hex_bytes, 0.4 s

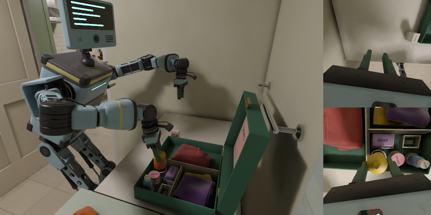R -13 486 684, 26 97 -1, -11 1 -99, 53. L 120 365 1138, 0 100 0, -51 0 -86, 31. Base. Camera 1389, 0 36 93, 100 0 0

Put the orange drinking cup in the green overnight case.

7EE80283D8008008008C7800800800800800800B79800800800
